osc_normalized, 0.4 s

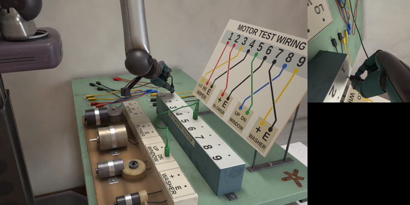R 508 -92 116, 76 0 -65, 3 100 4, 0, tips 17 37 123, 16 59 124, 7 45 62, -10 44 56, -22 42 51. Base. Camera 148 -930 489, 30 85 -43, 94 -33 0

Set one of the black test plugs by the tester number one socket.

[-0.006, -0.003, -0.026, 0.000, 0.000, 0.000, 1.00, 0.008, 0.056, -0.030, 0.011, -0.055, -0.024, 0.000, 0.000, 0.000, 0.000, 0.000, 0.000, 0.000, 0.000, 0.000, 0.000, 0.000, 0.000]
